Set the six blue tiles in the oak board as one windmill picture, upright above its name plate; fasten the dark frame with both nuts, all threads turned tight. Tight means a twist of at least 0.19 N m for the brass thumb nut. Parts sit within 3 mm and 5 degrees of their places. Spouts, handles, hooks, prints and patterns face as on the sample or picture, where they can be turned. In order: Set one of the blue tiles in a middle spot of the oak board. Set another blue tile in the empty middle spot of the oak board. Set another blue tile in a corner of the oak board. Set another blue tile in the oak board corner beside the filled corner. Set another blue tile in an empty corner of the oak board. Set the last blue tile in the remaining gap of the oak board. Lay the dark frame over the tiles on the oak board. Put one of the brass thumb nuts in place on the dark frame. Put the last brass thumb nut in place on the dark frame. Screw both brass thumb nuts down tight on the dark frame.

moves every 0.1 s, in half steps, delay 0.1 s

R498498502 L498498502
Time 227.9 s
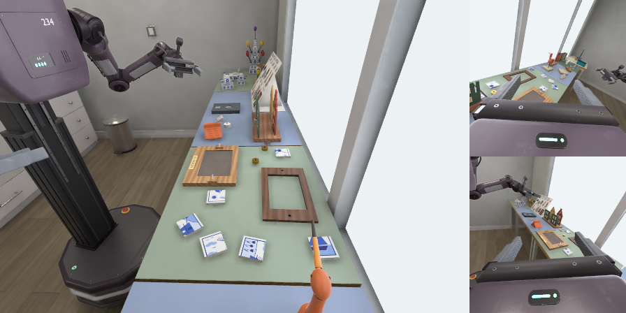C533 R399553345556507583580471448110e308487310 L453543469543507410413476457110e352562534

B502498501
B507493503
B515485507
B522477510
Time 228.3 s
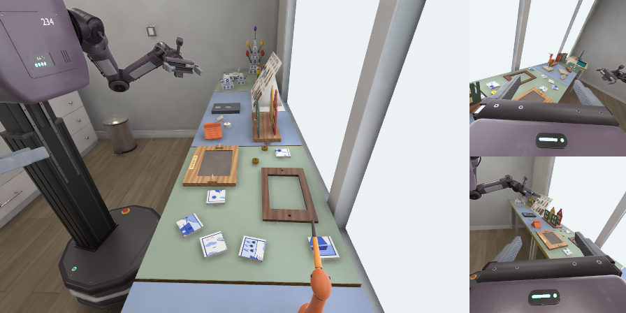C533 R401553344555507583581471448110e310487308 L454543468544507410413476456110e353562532

B529471513
L501500492 B534466515
B539462518
B543458519
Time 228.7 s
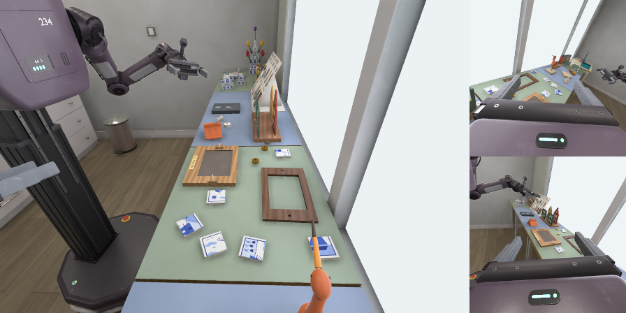C533 R415553329552507585583471452110e324488293 L462543456547507412415476452110e358562518

B545456520
B546454521
B547454522
B546455521
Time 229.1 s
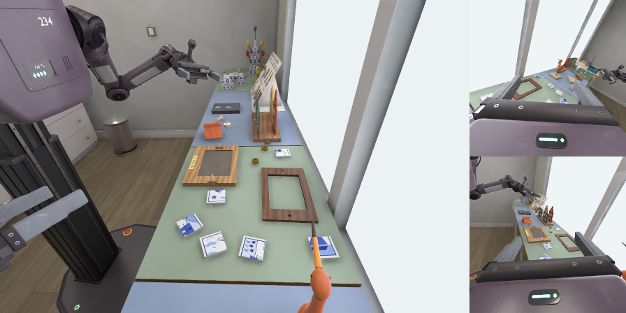C533 R437553310546507588586472457110e347488269 L476543440553507415419476447110e367562496

B543457520
B540460518
B536465516
B530470514
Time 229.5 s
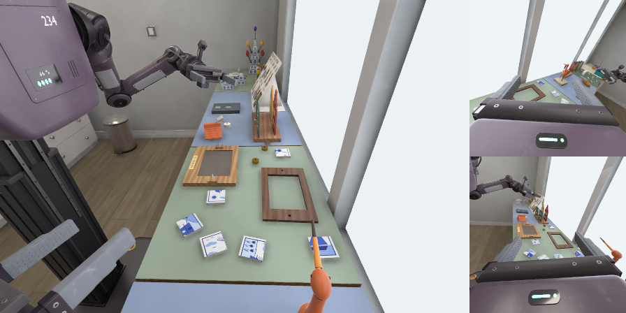C533 R456553296541507591588472462110e372487247 L488543427557507418422476443110e377562474

B524475512
B518482508
B511489505
hold
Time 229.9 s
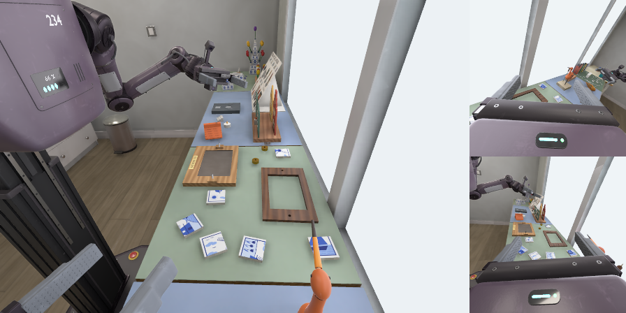C533 R470553286538507592589472465110e387487234 L497543418560507421424476440110e384562462

hold
hold
hold
hold
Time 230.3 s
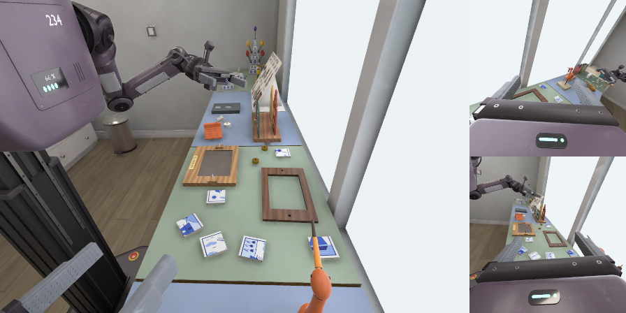C533 R469553287538507592589471466110e388487233 L496543419561507421424476440110e384562461

hold
hold
hold
hold
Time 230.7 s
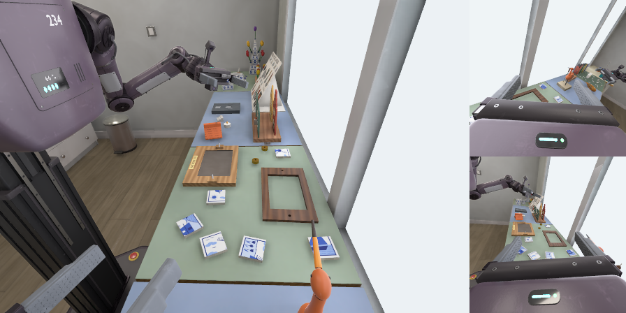C533 R470553286538507592589472466110e388487233 L497543418561507421424476440110e385562461

R498504502 L498504502
R498516500e500518500 L498516500e502516502
R498526500e500528500 L498526500e502530502
R498522500e500526500 L498524500e502528502
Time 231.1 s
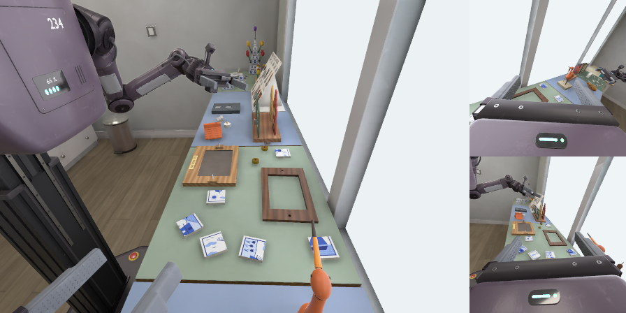C533 R470556286538507592589472466110e389489233 L497546418561507421424476440110e385564461

R498510502e500514500 Le502514502
R498500502
hold
L498500502
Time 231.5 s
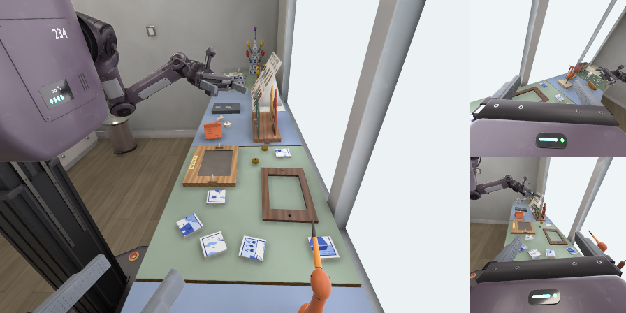C533 R470558286538507592589471466110e388493233 L497548418561507421424476440110e385568461

hold
hold
L501504496502506500500
L504508487504512501460
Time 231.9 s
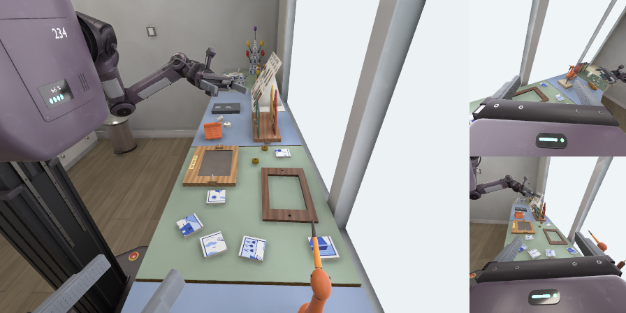C533 R470558286538507592589471466110e388492233 L497548418560507420424476440110e385568462

L509518474506522501460
L511528463511530502460
L512536457513534502500
L512540453512536500471
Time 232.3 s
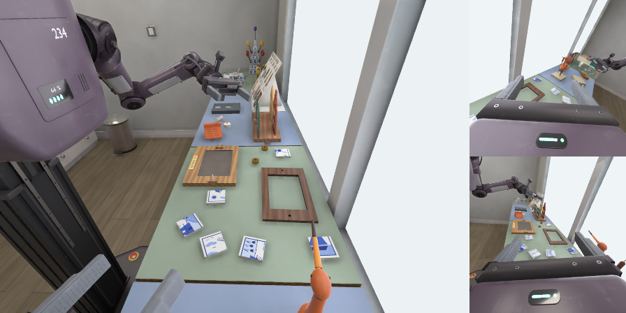C533 R470558286538507592589471466110e388493233 L499553411544513411414479454091e394564469

L507542450512536500500
L501542451512534500500e582472515
L497542452514534497500e581474507
L495542450514534497500e581462509
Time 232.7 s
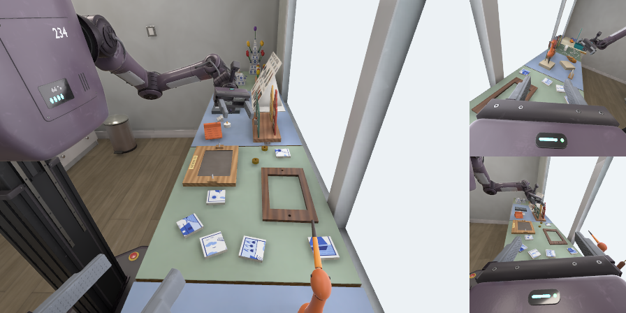C533 R470558286538507592589471466110e388492233 L501563400518522404404482478069e412556476

L491542451512534498500e581458507
L487542452511534496500e580462495
L483544452513534495500e579468485
L479542451511534494500e577472477
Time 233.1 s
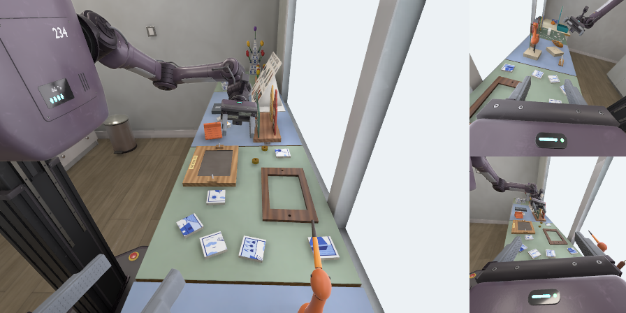C533 R470558286538507592589471466110e388492233 L500573389494531405401486502069e429548477

L475542452511534494500e574476470
L471542453511534494500e571476464
L467544451511534492500e566476461
L465544452511534492500e563474458
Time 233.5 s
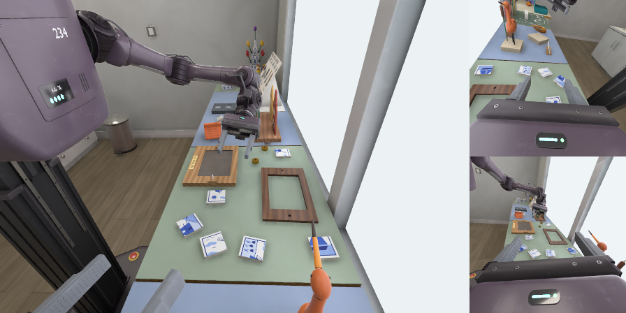C533 R470558286538507592589471466110e388492233 L494582378471539413404489527069e445542471

L461542454510534490500e559474456
L457542455508534490500e554474453
L451542454508534490500e550476450
L449542455508532488500e547476448
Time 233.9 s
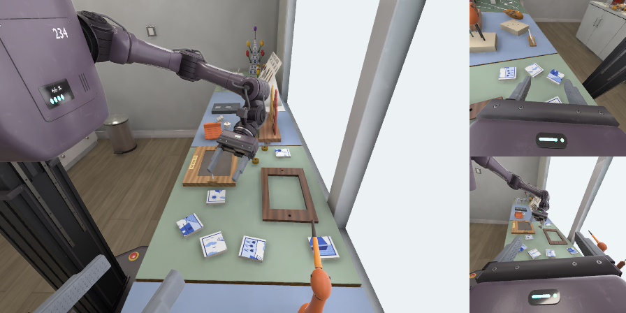C533 R470558286538507592589472466110e388492233 L486592367452547426414493551069e458537462

L445542455508532488500e543474447
L441542456506532489500e544472443
L439542454506532489500e539476438
L437542457504532489500e534478433
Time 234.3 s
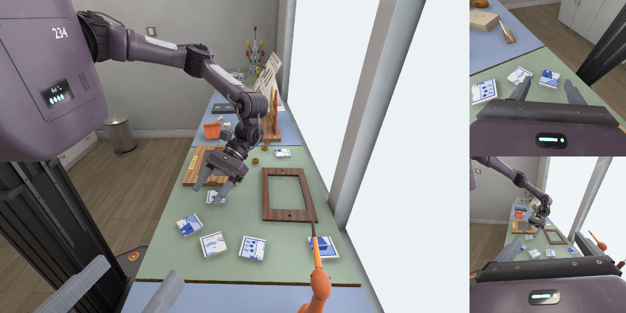C533 R470558286538507592589472466110e388492233 L474602357440555442429497571069e467531450

L442538464504530489500e530476433
L454532474502526489500e525474438
L473522485501516492500e515482459
L487512496501508496500e508492476
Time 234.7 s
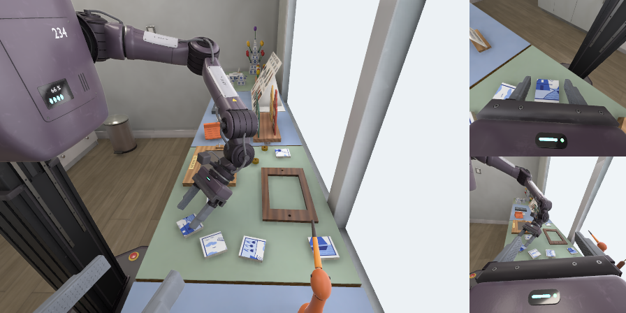C533 R470558286538507592589472466110e388492233 L463610349434562458446500584069e474526436

L494506501e504498487
Le501500494
hold
hold
hold
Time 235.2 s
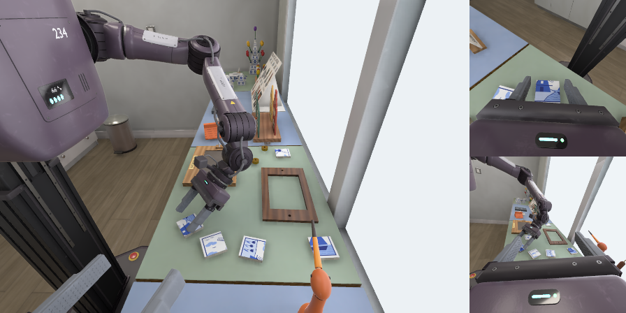C533 R470558286538507592589471466110e388492233 L462611348433563459448500585069e475524433

hold
L497498505
hold
hold
hold
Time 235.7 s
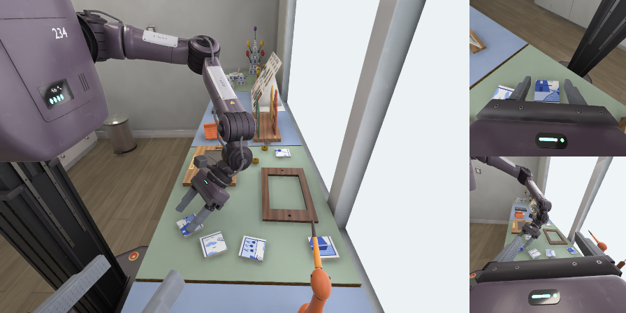C533 R470558286538507592589472466110e388492233 L462611349433563459448500585069e475525434

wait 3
L501504504498498500500
L503508507500496500500e500496500
L504514509500496500500e502496498
L503518507500496500500e501500496
L501518504
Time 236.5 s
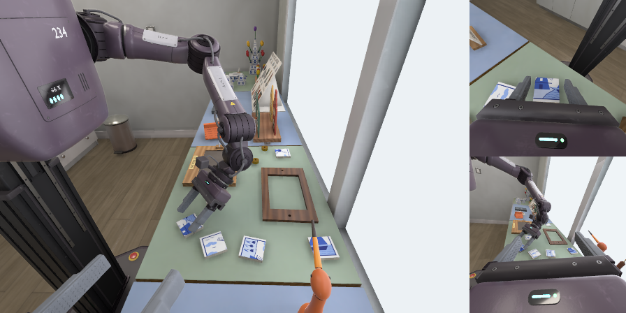C533 R470558286538507592589471466110e388492233 L463613350434562458446500584069e475524434

L500510502500498498481
L498506502
L498502502
hold
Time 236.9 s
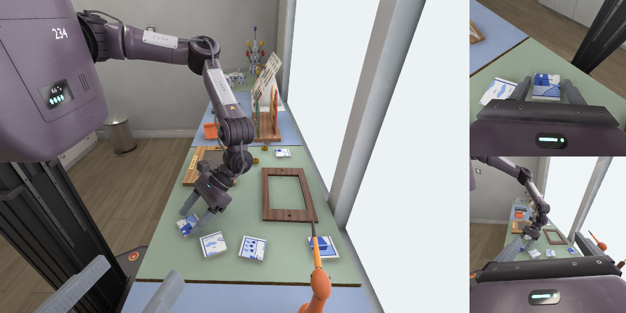C533 R470558286538507592589472466110e388492233 L463616350435563457445500583069e475525434

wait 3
L498500502500500500492
hold
hold
L496492501
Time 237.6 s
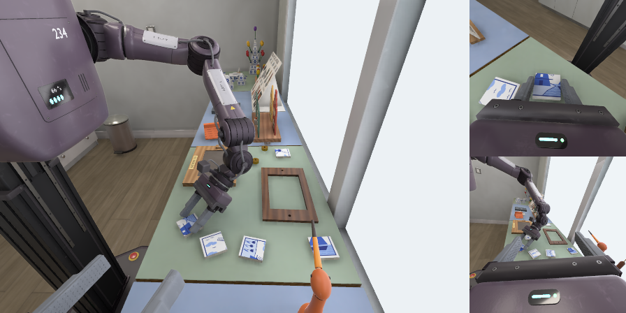C533 R470558286538507592589471466110e388492233 L463616350435563457445500583056e475525434

L496480503
L498462502
L499450504498496500500
L500452512498486500500
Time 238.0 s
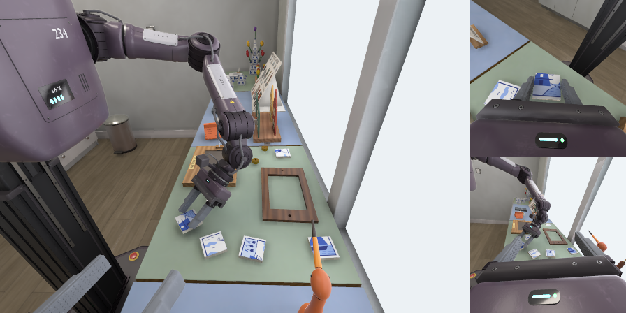C533 R470558286538507592589472466110e388492233 L463611350435563456444500583056e475523436

L502462522500476500500
L502476530500468502500
L503488536498464502500
L503496540498464500500
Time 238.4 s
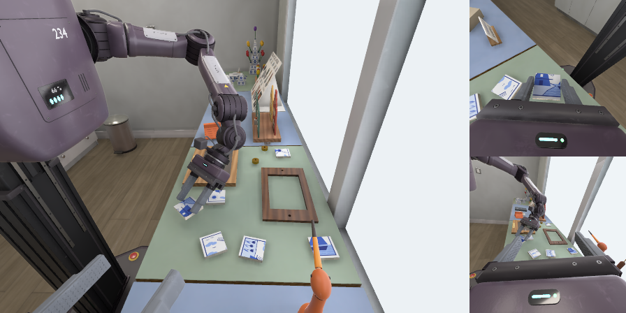C533 R470558286538507592589471466110e388492233 L464604355445563444429500570056e470521451

L503498540500464500500
L503498538500464500500
L505498538500464500500
L505498538500464500500
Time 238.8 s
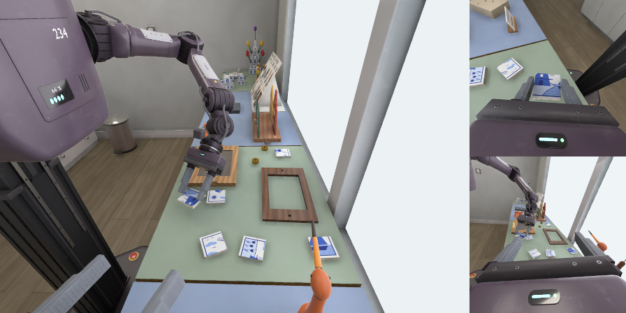C533 R470558286538507592589471466110e388492233 L465603364463562431412500547056e458523468

L503498540498464500500
L503498540498464500500
L503498538500464500500
L503498538500464500500
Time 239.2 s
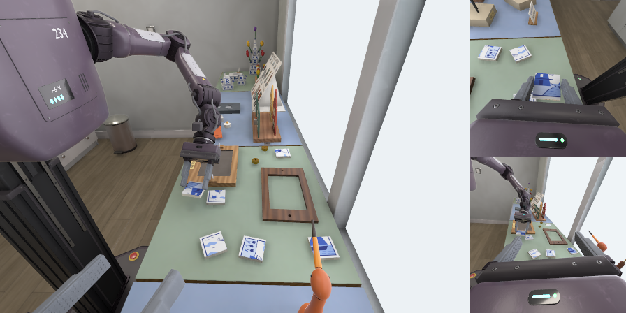C533 R470558286538507592589471466110e388492233 L466603372484562423402500521056e443523480

L503498540500464500500
L503500540500464498500
L503500538500466498500
L503498538500464500500
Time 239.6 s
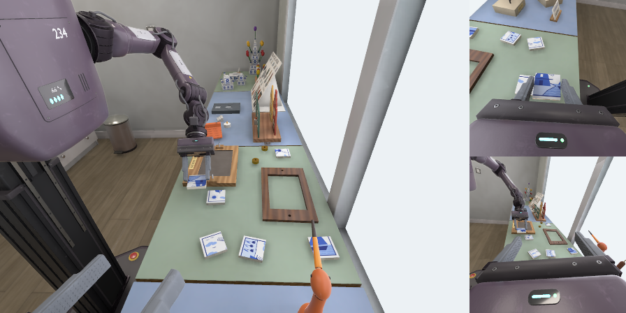C533 R470558286538507592589471466110e388492233 L467603381506562422400501493056e429520488

L505498538500464500500
L503498538500464500500
L503498538500464500500
L503498538500464500500
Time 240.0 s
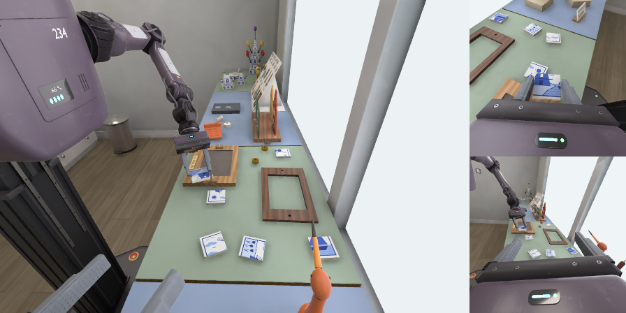C533 R470558286538507592589471466110e388492233 L469603389527563427406500466056e417516492

L503498538500464500500
L503498538500464498500
L503498538500464498500
L505500538500464500500
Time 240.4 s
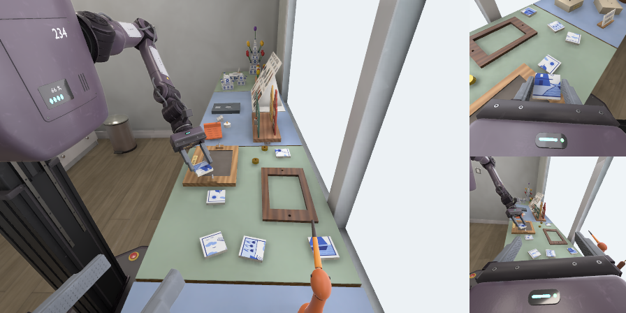C533 R470558286538507592589471466110e388493233 L470603398547563437419501441056e410513493

L505500538500464500500
L503498538500464500500
L503498538500464500500
L503498538500464498500
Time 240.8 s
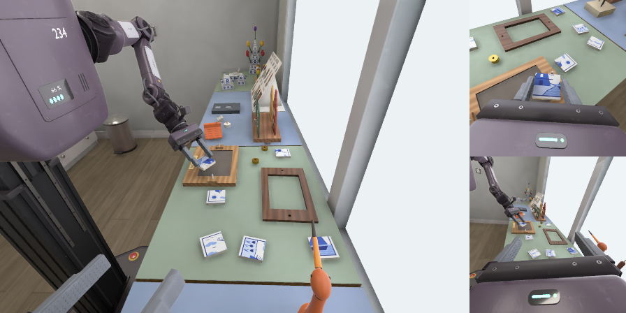C533 R470558286538507592589471466110e388493233 L471603405560563451436501423056e407511494

L503498538500464498500
L503500538500464500500
L505500536500464500500
L505506536500464500500
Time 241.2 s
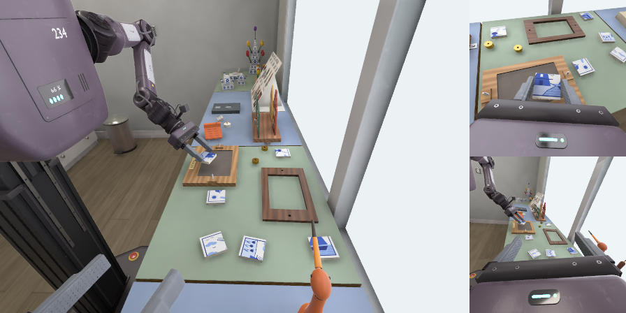C533 R470558286538507592589471466110e388493233 L472603415573563472463501407056e408513494

L505514536500464500500
L502524532500466500500
L502526524500472498500
L501520514500482498500
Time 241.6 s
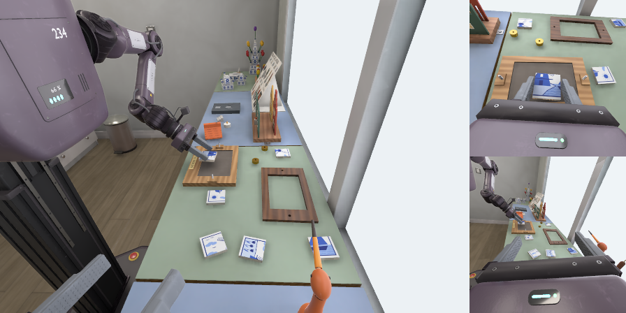C533 R470558286538507592589471466110e388493233 L473606421577563489486500401056e414521492

L499512506502492500500
L498506502
hold
hold
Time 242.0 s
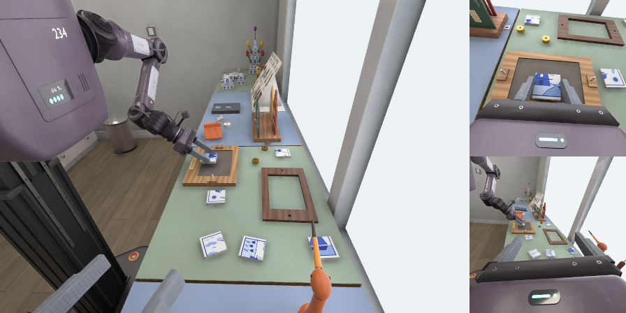C533 R470558286538507592589471466110e388492233 L473610423578563496495501400056e418527490

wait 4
L496500501
L496500501500498500500
L496504501
L498508500
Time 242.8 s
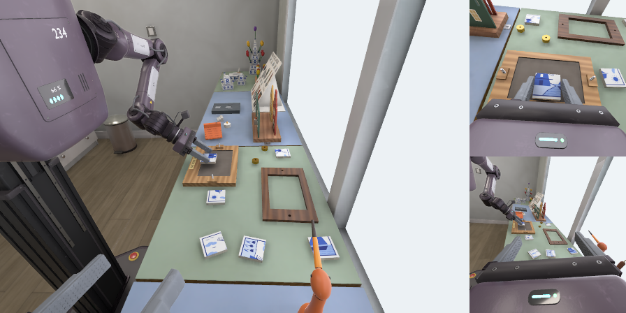C533 R470558286538507592589471466110e388493233 L473610423578563497495501400056e418528490

L500508500
L500506502
L500504502
L498504500
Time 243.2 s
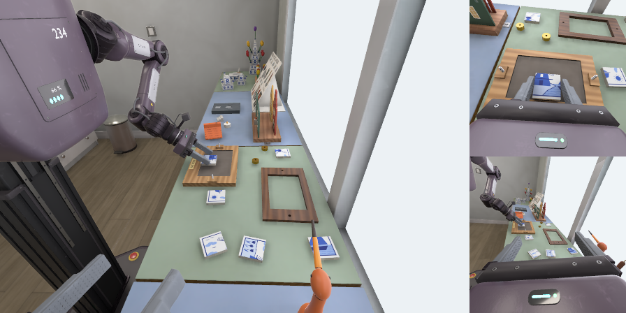C533 R470558286538507592589471466110e388493233 L473612423578563497495501400056e419529489

L496506501
hold
L496502501
hold
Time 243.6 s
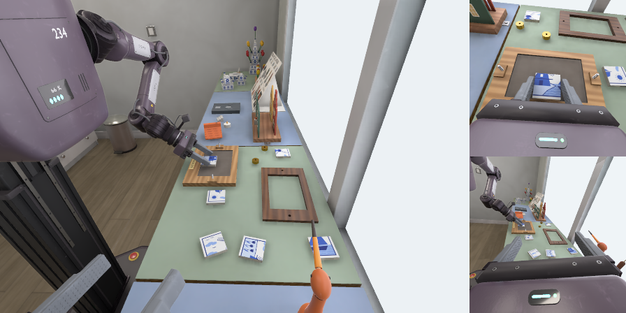C533 R470558286538507592589471466110e388493233 L473613423578563497495501400056e420530489

hold
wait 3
L496500499
hold
hold
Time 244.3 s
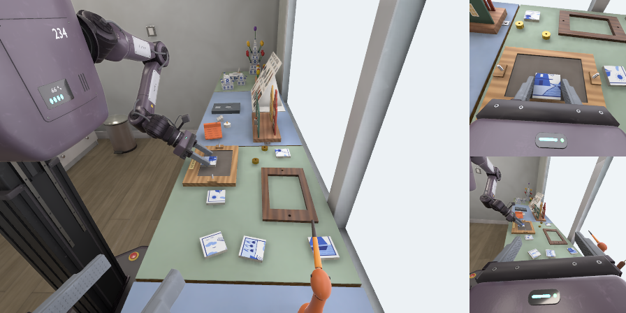C533 R470558286538507592589471466110e388492233 L473613423578563497495501400056e420530489

hold
L498498502500500500510
L498498502500500500506
hold
hold
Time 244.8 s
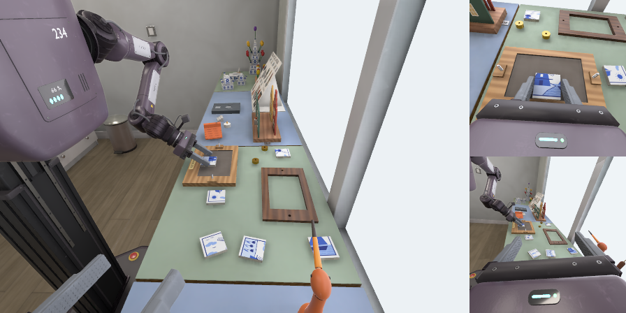C533 R470558286538507592589471466110e388492233 L473613423578563497495501400061e420530489

hold
L498500500
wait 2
L498492500
L498484502500500500507
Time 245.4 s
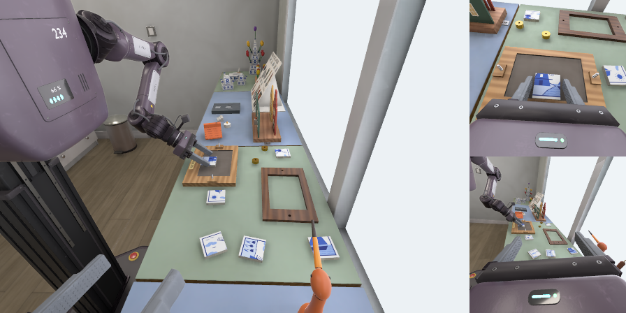C533 R470558286538507592589471466110e388493233 L473613423578563497495501400062e420530489

L505472503
L515466505
L538474509500500498500
L564484515
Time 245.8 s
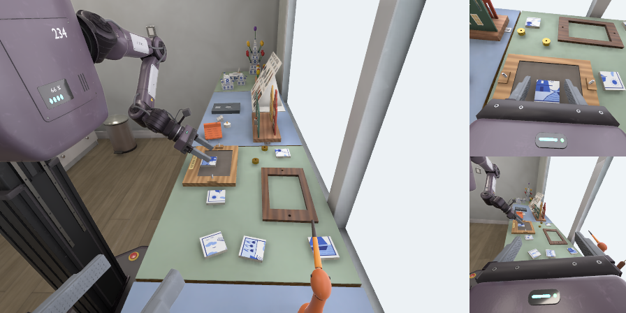C533 R470558286538507592589471466110e388493233 L475607423578563497495501400069e417526490

L583492521498498498500
L594498525498498498500
L598500526500498498500
L597498527
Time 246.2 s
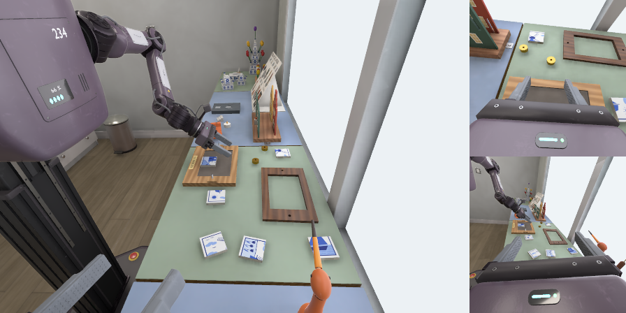C533 R470558286538507592589472466110e388493233 L495606428579561498496501400069e417520491

L596498525500500498500e531500492
L598498522e541504488
L598498522500500498500e542508486
L596500525500498498500
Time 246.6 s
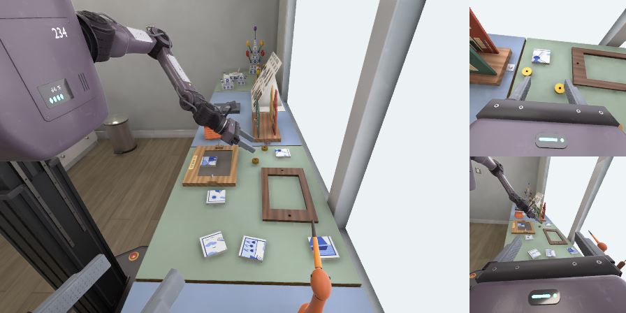C533 R470558286538507592589471466110e388492233 L518606433580560498497501400069e424520490

L596502525
L592506524
L577512520500498498500
L557518514
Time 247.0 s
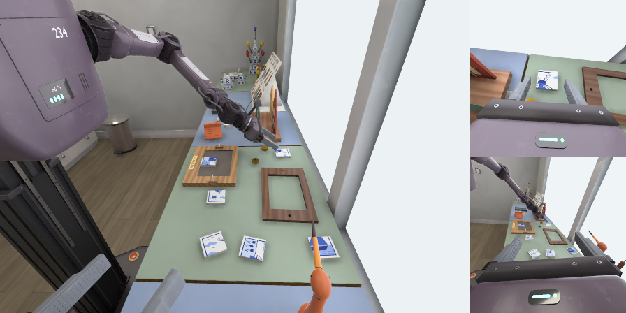C533 R470558286538507592589472466110e388492233 L539607439581559499498500400069e433524486

L532516508500500498500
L511508504
L500504502
hold
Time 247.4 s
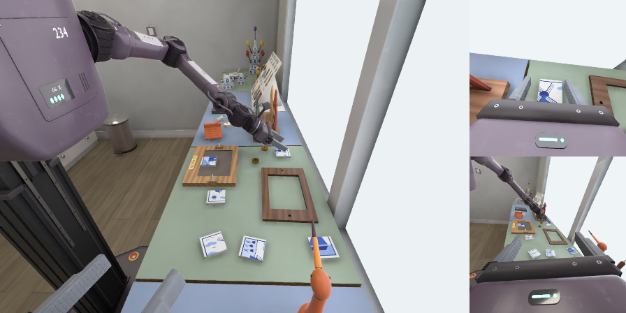C533 R470558286538507592589471466110e388492233 L546610440581558499499500400069e439527482

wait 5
L498498500
hold
L500498500
hold
hold
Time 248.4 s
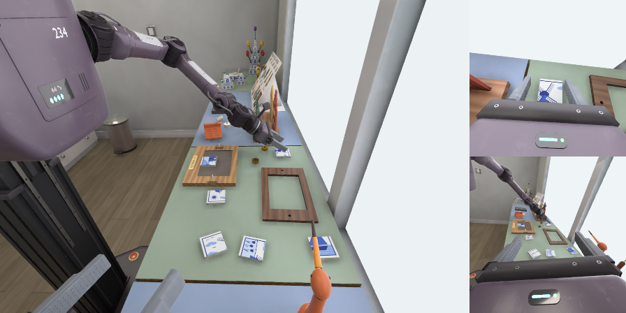C533 R470558286538507592589471466110e388492233 L546610440581558499499500400069e439527482

hold
L497502496500502500500
L497508493
L496516491500504500500
L498522490
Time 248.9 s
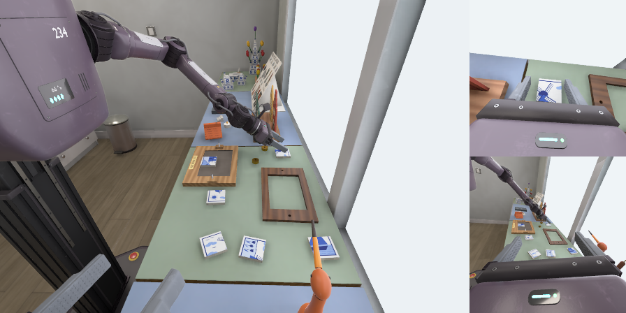C533 R470558286538507592589471466110e388492233 L546611439581559498498500400069e439528482

L499520494
L498512498500500500481
L498506500
hold
